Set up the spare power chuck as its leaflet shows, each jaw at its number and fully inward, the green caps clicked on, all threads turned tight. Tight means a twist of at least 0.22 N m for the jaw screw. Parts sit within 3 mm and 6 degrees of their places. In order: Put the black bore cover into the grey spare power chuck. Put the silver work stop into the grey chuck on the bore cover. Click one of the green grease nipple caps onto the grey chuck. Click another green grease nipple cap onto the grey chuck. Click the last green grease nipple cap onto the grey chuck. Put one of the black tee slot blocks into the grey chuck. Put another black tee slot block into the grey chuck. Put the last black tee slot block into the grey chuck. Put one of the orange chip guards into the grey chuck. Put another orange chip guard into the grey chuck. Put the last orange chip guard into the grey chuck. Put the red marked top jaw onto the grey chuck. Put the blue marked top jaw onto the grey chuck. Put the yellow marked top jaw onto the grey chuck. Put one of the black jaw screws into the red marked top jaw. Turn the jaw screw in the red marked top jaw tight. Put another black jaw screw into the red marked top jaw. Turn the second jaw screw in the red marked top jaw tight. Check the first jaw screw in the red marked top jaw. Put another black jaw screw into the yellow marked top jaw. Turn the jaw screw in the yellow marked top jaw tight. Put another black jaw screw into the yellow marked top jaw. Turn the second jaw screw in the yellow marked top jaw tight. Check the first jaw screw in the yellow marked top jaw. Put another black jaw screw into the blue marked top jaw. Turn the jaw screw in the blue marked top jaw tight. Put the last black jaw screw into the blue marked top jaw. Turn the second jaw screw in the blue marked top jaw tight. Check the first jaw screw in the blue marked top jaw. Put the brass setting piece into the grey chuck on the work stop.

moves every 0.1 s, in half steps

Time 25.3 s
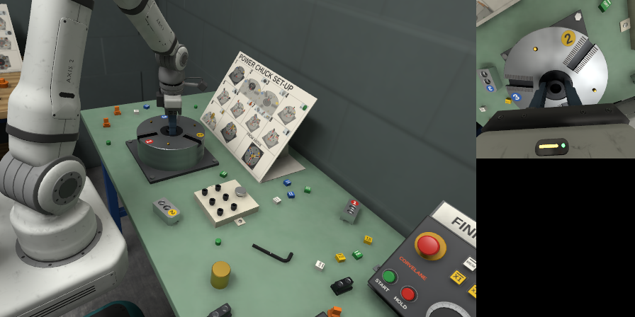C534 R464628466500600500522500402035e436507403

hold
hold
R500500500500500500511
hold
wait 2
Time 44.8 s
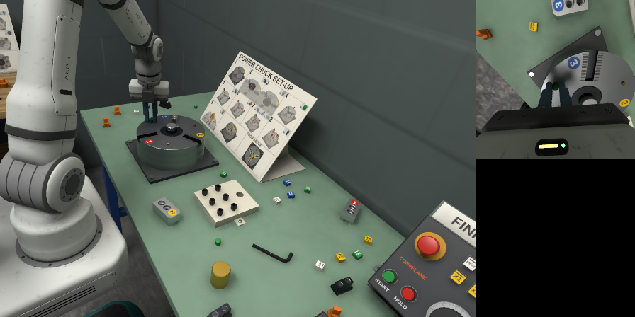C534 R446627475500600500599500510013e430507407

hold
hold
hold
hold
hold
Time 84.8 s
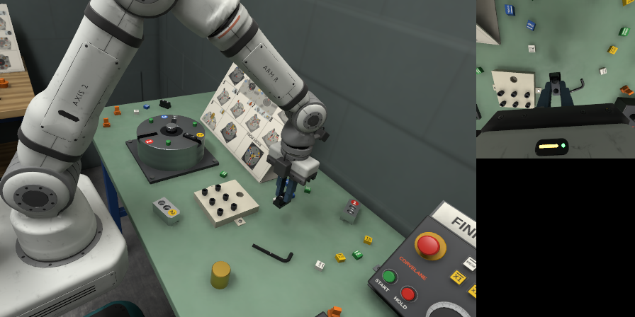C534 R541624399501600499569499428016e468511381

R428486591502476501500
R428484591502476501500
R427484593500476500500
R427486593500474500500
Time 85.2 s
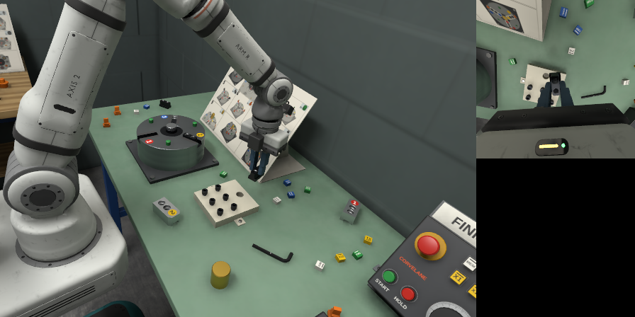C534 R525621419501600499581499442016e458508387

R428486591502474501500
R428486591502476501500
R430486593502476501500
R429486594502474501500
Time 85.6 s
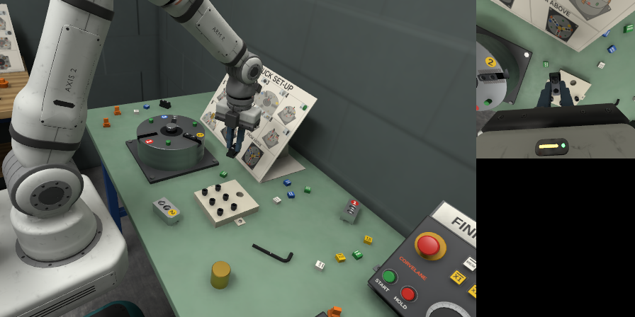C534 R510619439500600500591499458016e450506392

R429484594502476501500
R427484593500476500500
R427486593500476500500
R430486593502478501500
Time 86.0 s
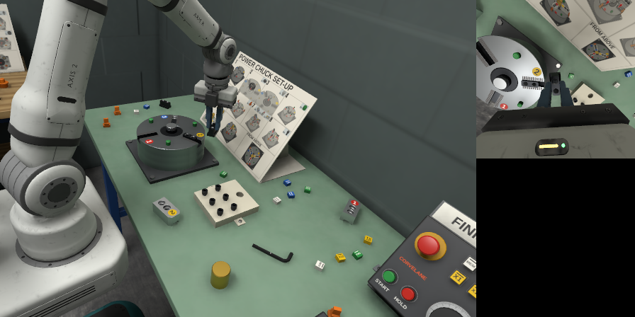C534 R494616459501600500597499476016e445507398

R430486593502480501500
R429486594502480501500
R429486594500480500500
R428486591500482500500
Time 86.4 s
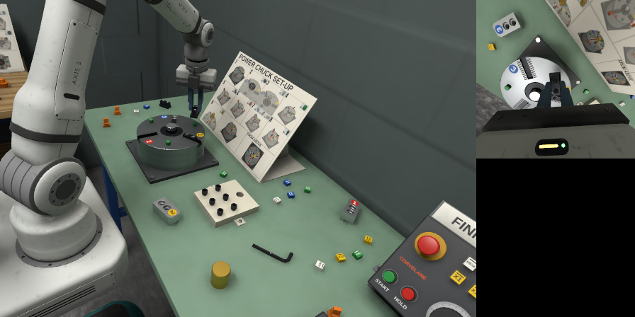C534 R479613479501600500600499491016e441509407

R428488591502484501500
R432498587502486501500
R441512576500488500500
R462528549500490500500
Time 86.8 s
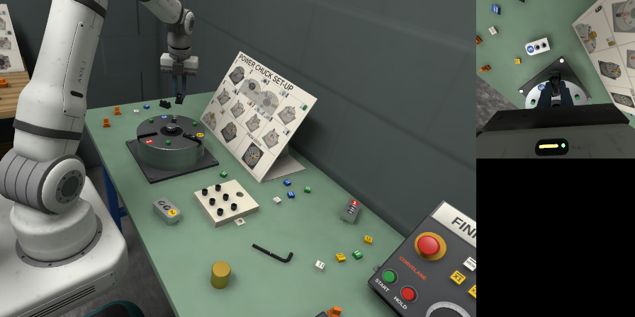C534 R464613498501600500600499502016e437514418

R484538520502494501500
R498526503
hold
R500498500
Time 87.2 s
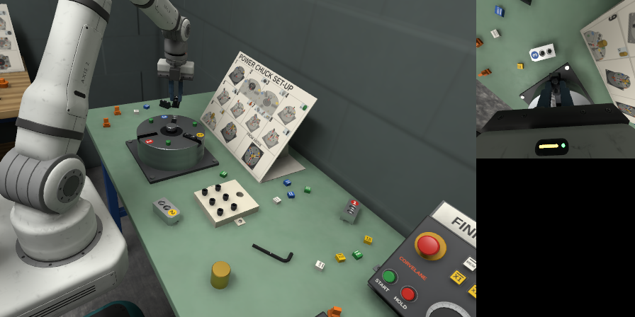C534 R462618500500600500600500504016e437516422

hold
hold
hold
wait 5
R501510498
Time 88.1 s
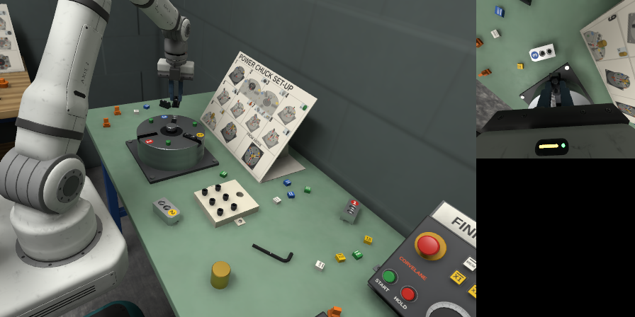C534 R462618500500600500600500504016e437516422

R501524498
R501532498
R501532498
R501526498
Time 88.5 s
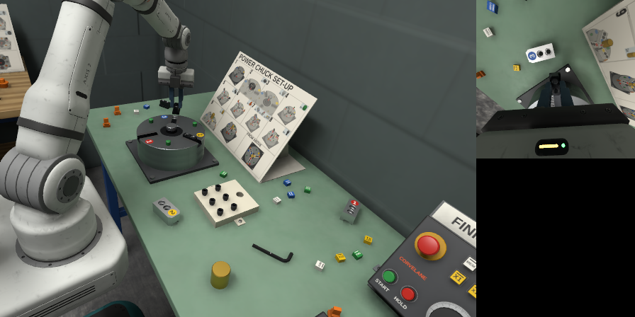C534 R462625500500600500600500504016e438518424

R500518497
R499508494
R500502490
R501500488
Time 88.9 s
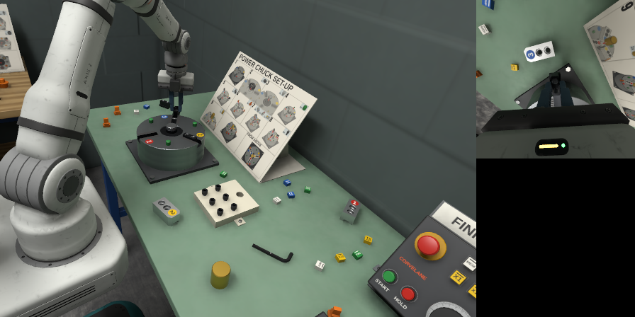C534 R462627499500600500600500504016e439518424

R500498487
R501498488
R500498490
hold
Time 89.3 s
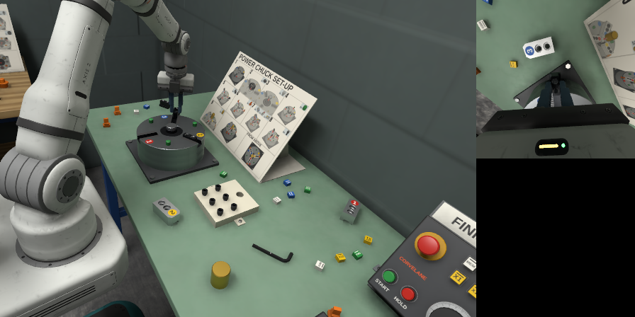C534 R462627497500600500600500504016e438517423

R500498497
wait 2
R500498480
R501498460
R503498451
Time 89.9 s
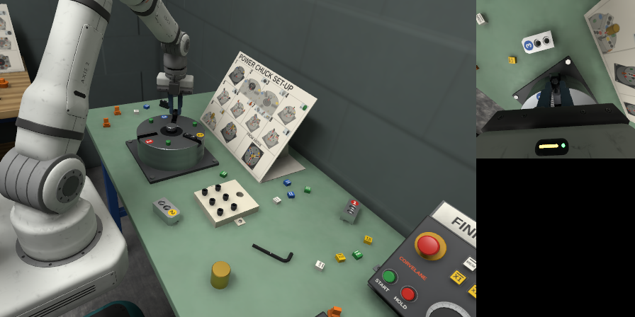C534 R463627492500600500600500504016e438515420

R503498451
R502498458
R502498466
R502498481
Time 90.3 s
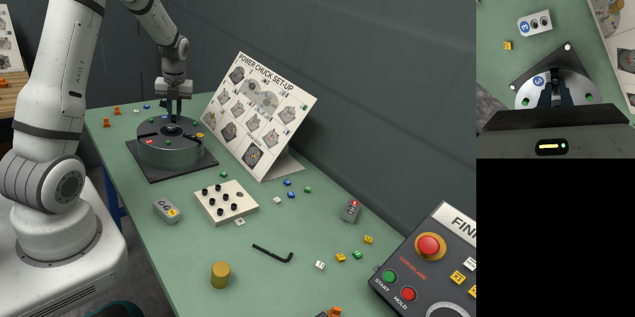C534 R463627483500600500600500504016e438512414

hold
R500498497
hold
R500498497498500499511
hold
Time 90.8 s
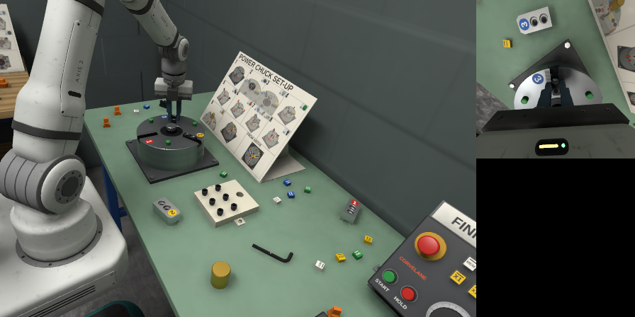C534 R463627483500600501600500504016e437511414

hold
hold
hold
hold
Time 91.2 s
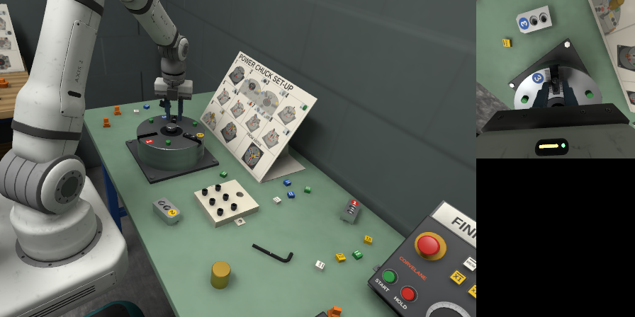C534 R463627482501600500600499504027e437511414

hold
R500474500
R498452506500496500504
R488460539500484500500
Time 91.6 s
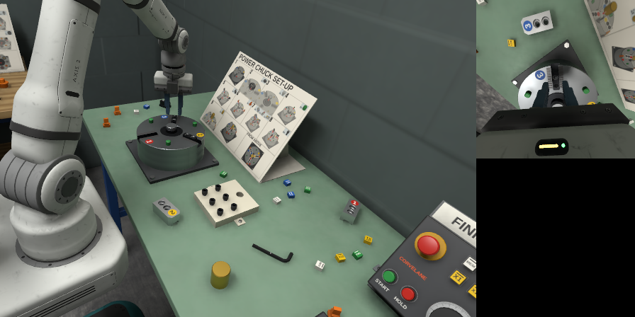C534 R463620484501600500600499507029e436510411

R476486576500472500500
R471510599499462502500
R469520605500456500500
R467522607500450500500
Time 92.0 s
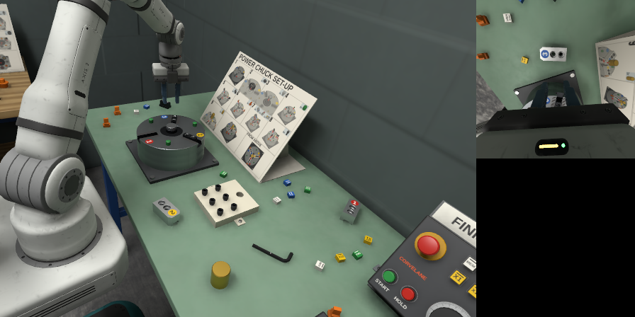C534 R456622505500600500593500536031e436517424

R467524607500446500500
R469526605502446501500
R467524604502446501500
R467524607503448500500
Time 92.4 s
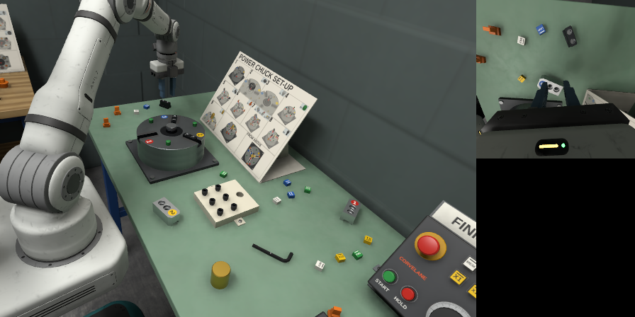C534 R449628528500600499571501570031e434532442

R469526605503452500500
R469528598500458500500
R473530586500466500500
R484538556503478500500
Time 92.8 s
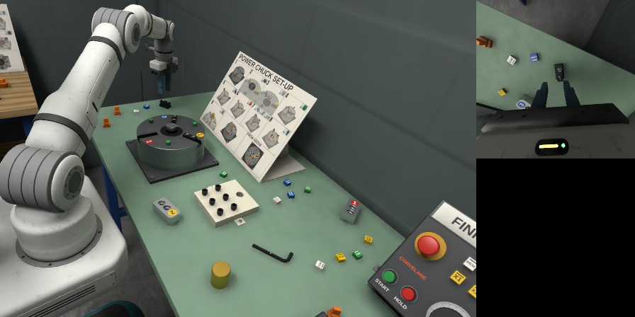C534 R443634548500600499548501588031e432554457

R496540522503490500500
R500524503
hold
hold
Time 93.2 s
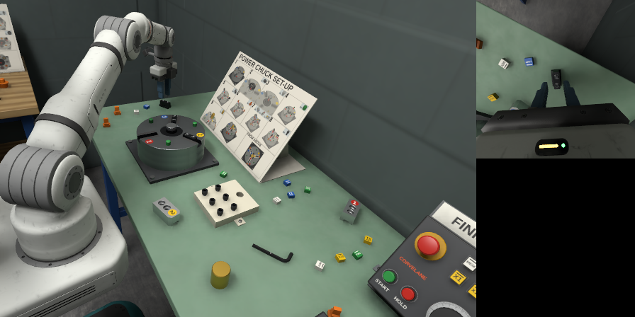C534 R443639549500600500545500589031e432559460

hold
hold
hold
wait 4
R502516501
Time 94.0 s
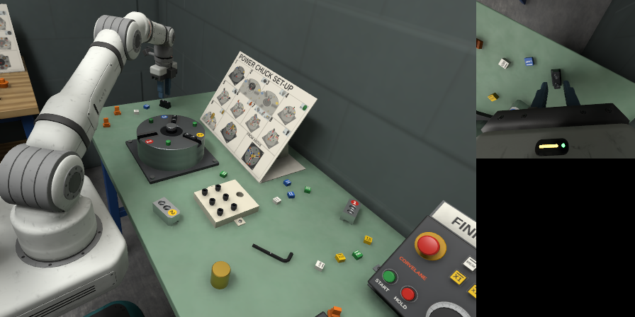C534 R443639549500600500546500589031e432559460

R503532502
R503536502
R501528498
R501516498
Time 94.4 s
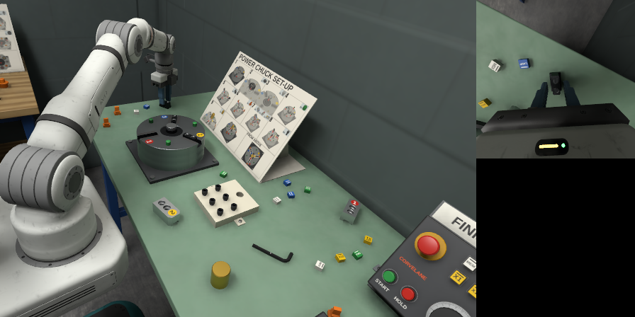C534 R444646550500600500546500589031e432562461

R500504500
hold
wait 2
R500500500500500500469
hold
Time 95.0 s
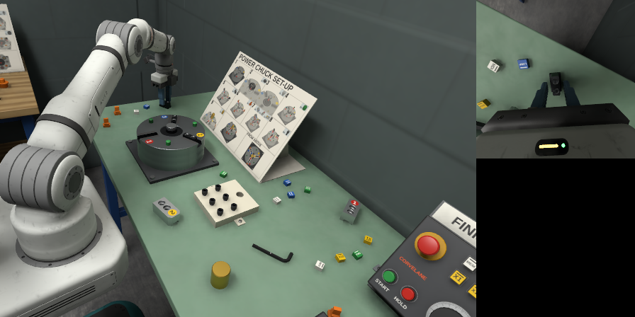C534 R444646550500600500546500589031e432562461

hold
hold
hold
hold
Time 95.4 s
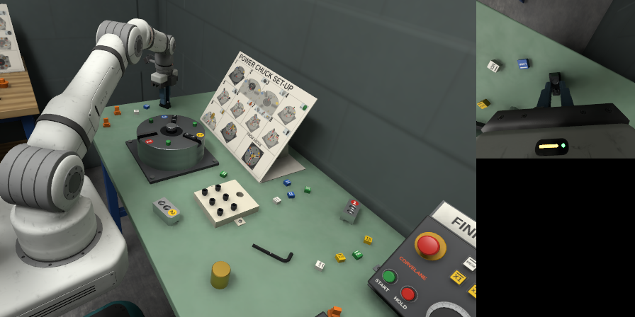C534 R444646550500600500546500589016e432562461

hold
hold
R500474497500498500500
R499446492500494500500
R498424470500488500500
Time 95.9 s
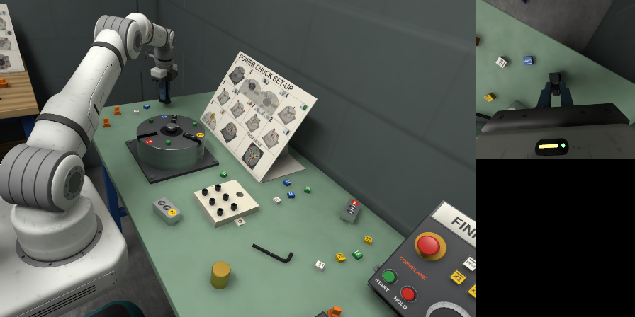C534 R444639548500600500543500590016e432559460

R496420446500482500500
R493436421500478500500
R492458400500474500500
R491472391499470502500
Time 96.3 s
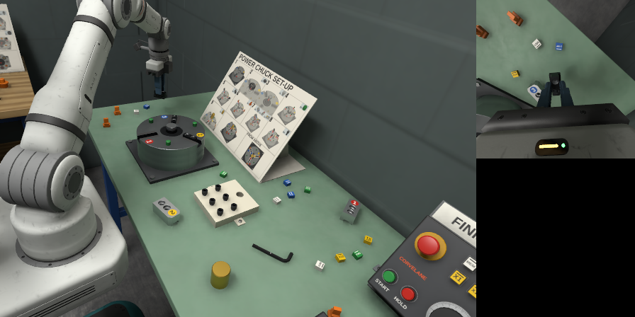C534 R442627530500600501526499597016e431537446

R491474389497468500500
R490476390498468499500
R490476390498466499500
R491474389499464502500
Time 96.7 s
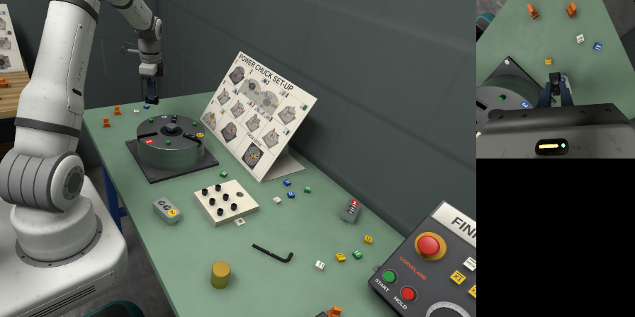C534 R440622506500600500501500600016e429519428

R492476390499464502500
R491476391498464499500
R491476391498466499500
R490474390497466500500
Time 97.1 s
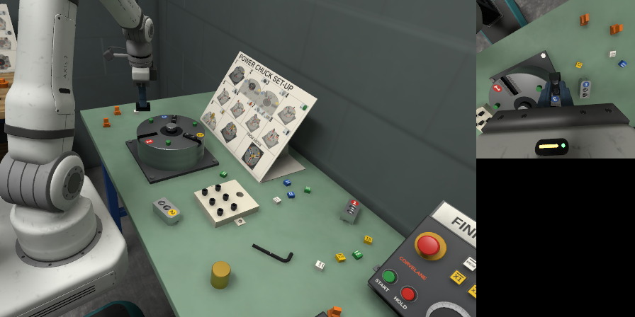C534 R438617482500600500474500597016e427507408

R491474391499468502500
R491476391500470500500
R491478391498472499500
R492488397498476499500
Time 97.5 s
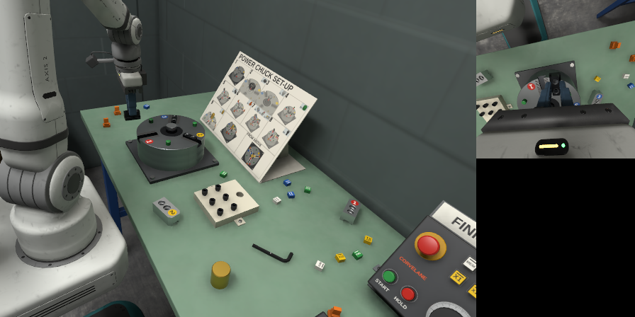C534 R436612458500600501454500589016e424501385

R493502411497482500500
R496522444499486502500
R497534478500492500500
R500526497
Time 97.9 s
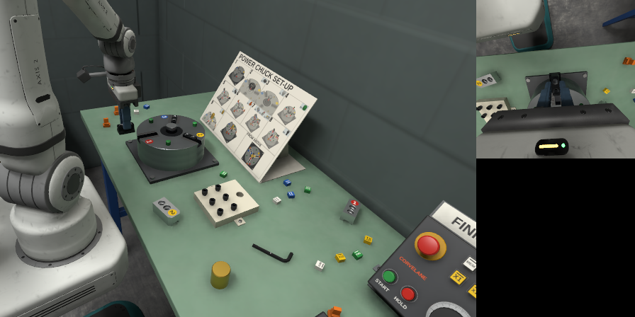C534 R435617448500600500446500584016e423499376

R500508500
hold
hold
hold
hold
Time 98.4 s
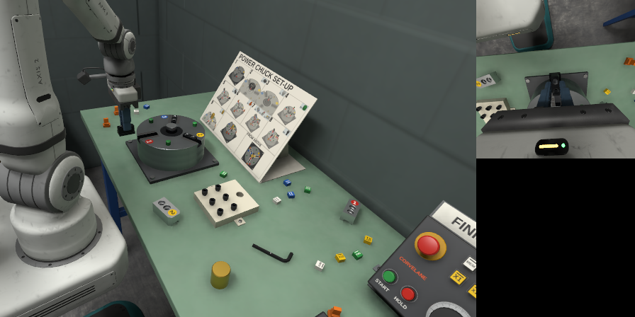C534 R435618447500600500446500584016e423499377

hold
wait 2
R500512500
R500526500
R500534500
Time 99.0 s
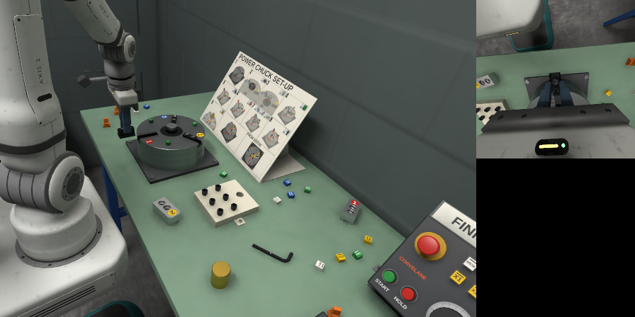C534 R435621447500600500446500584016e423500379

R501534498
R503526500500498500500
R503518502
R505510504500500500500
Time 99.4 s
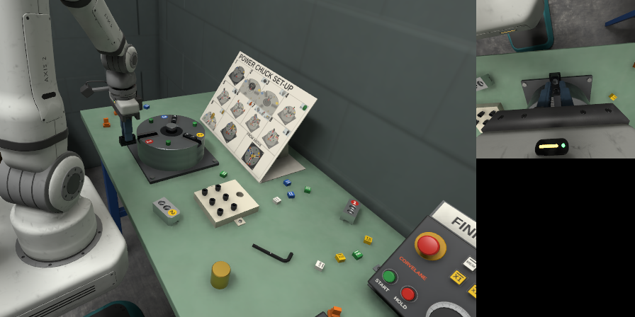C534 R435627448500600500445500584016e424500385

R508504503
R511500506
R511498506
R509498505
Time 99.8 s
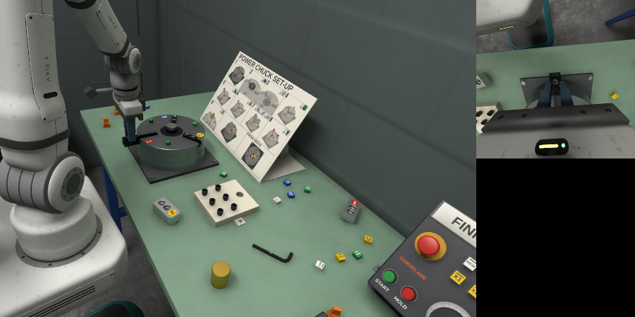C534 R437627449500600500446500584016e425501386

R506500505
R505500504
hold
hold
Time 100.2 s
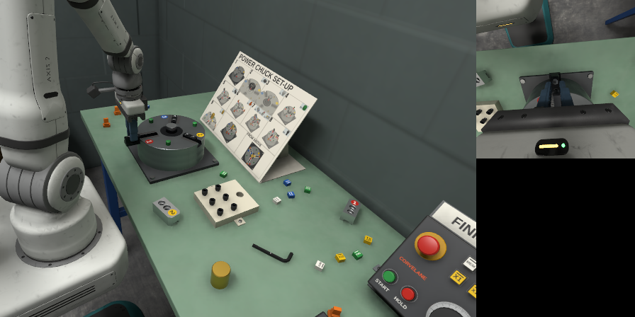C534 R438627449500600500446500584016e425501387

hold
R517500511
R534500522
R543500526
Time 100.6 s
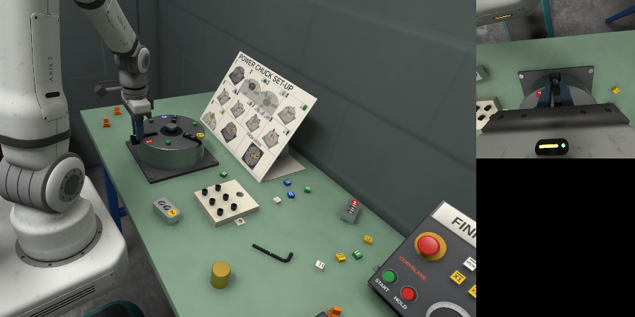C534 R443627452500600500446500584016e426501390

R541500525
R534500522
R528500517
R517500508
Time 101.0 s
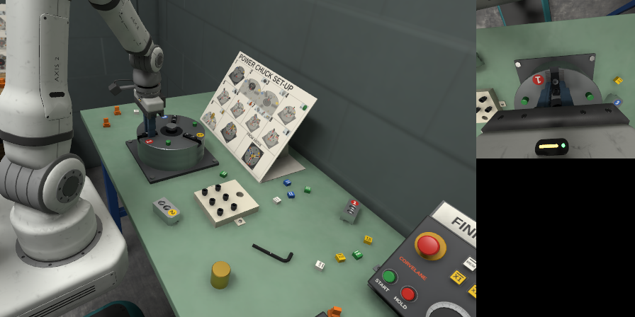C534 R450627457500600500446500584016e429503394

R506500502
hold
hold
R502500501500500500500
hold
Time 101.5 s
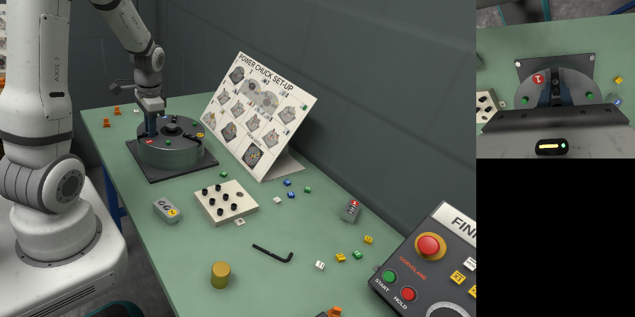C534 R450627457499600500446500584016e430503395

hold
hold
R500500500500500500500
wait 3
R500500500500500500511
hold
hold
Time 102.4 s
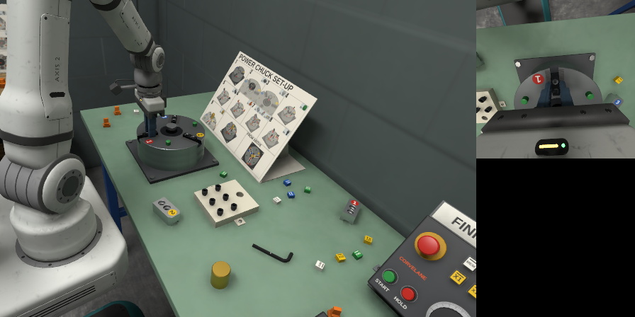C534 R450627457499600500446500584020e430503395

hold
hold
hold
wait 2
R502474501
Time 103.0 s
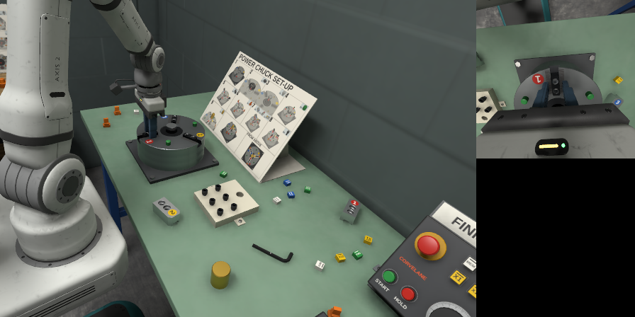C534 R450627457499600500446500584027e430503395

R498452506500504497504
R478460531500520497500
R455482564500536500500
R442502584499548502500
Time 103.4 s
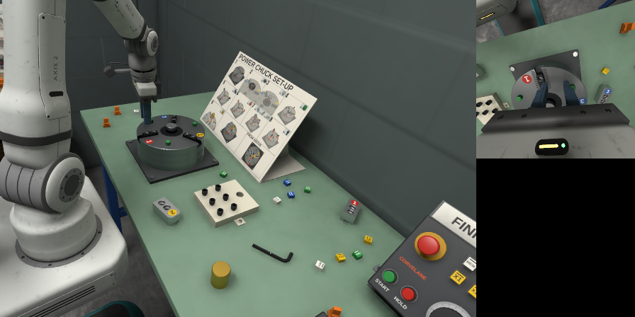C534 R444620466500600500463500593031e428503394

R437512587502558501500
R435516589502566501500
R434516591502570501500
R434518591500574500500
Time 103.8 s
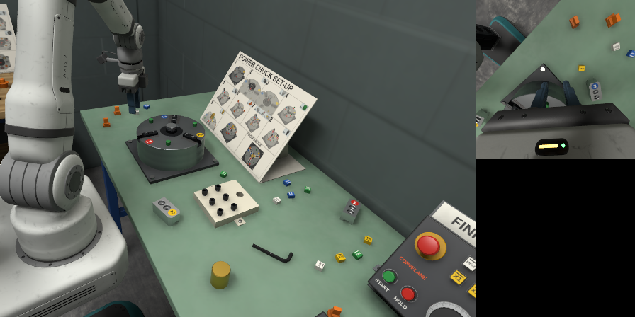C534 R430623486500600500512500599031e425508410

R435518589502576501500
R437518590502576501500
R437516590502574501500
R435516589502570501500
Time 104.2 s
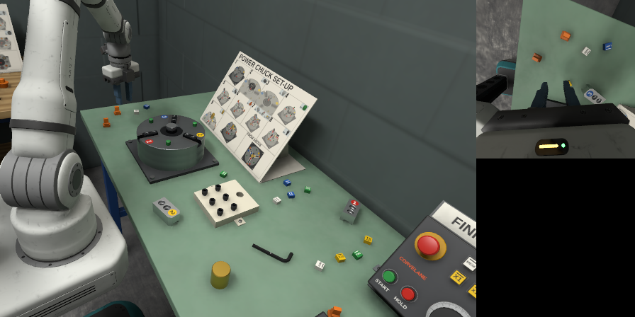C534 R416627506500600500563500578031e419517426

R437516587502564501500
R440520583502554501500
R448526573502544501500
R467536545502528501500
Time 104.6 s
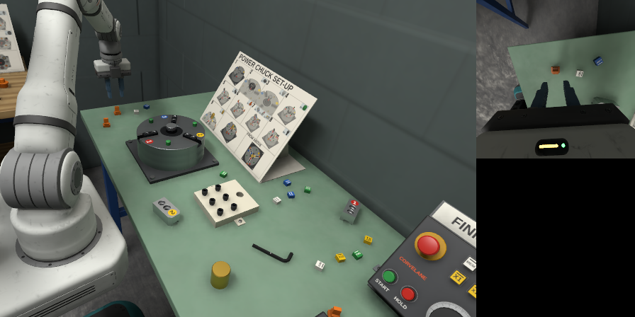C534 R404632522500600500587500549031e413529439

R488538519502514501500
R499524502
R501508498500502500500
hold
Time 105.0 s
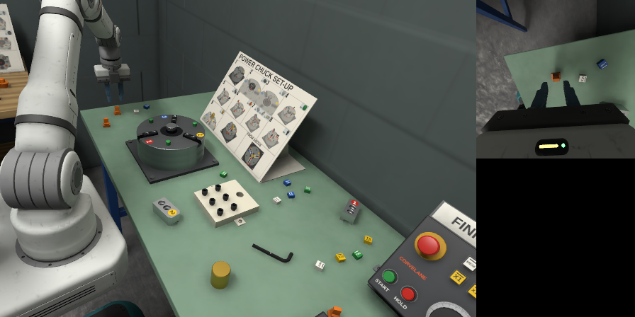C534 R403637523500600500589500545031e412533443

hold
hold
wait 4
R500520500
R500540500
